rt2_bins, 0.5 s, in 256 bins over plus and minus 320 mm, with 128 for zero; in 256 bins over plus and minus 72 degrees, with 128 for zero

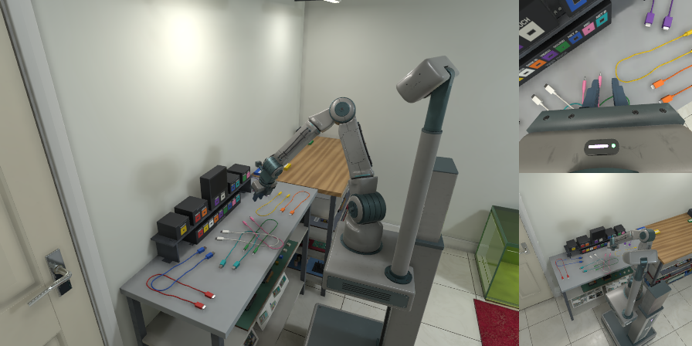R 540 -85 126, 42 -26 -87, -54 -84 0, 22. Base. Camera 65 1116 848, 33 -85 -42, -93 -36 0

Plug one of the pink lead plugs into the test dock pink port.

0 135 132 99 127 128 115 204 128 128 128
